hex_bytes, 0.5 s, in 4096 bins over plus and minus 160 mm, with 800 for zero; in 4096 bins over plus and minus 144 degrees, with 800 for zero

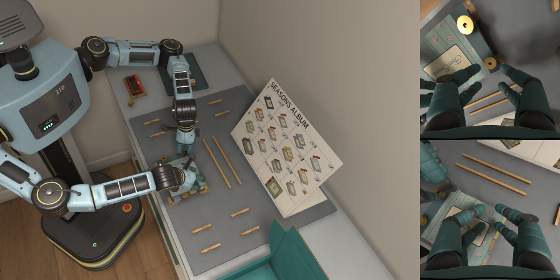R -14 1043 639, 40 77 50, 79 -1 -61, 17, tips 19 -16 131, 19 17 131, -19 16 131, -19 -16 131. L -48 1044 760, 0 100 0, 12 0 99, 31, tips 19 23 131, 19 -23 131, -19 -23 131, -19 23 131. Base. Camera 1132, 3 79 61, 100 -4 0

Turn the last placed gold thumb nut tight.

79A802878800800800D948008008008008008008008008008008008008067FC8C6800800800B98800800800800800800800800800800800800800800800
